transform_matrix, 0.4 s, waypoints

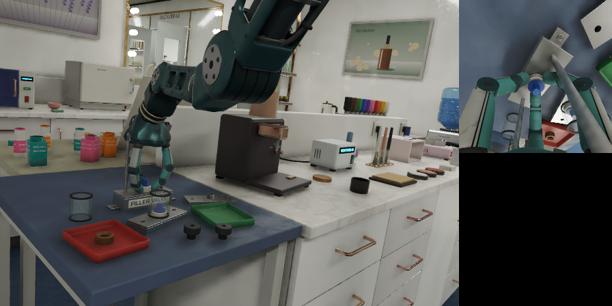R 488 -372 926, 0 0 -100, -87 49 0, 24, tips 0 -19 152, 18 10 152, -18 10 152. Camera 104 344 1160, 26 -95 -18, -95 -28 11
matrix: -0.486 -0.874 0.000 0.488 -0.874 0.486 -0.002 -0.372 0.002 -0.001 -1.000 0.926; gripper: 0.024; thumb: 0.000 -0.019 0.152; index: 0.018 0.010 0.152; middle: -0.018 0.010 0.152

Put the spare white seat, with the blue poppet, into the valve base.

matrix: -0.486 -0.874 -0.003 0.488 -0.874 0.486 -0.001 -0.373 0.002 0.002 -1.000 0.924; gripper: 0.030; thumb: 0.000 -0.022 0.152; index: 0.021 0.012 0.152; middle: -0.021 0.012 0.152
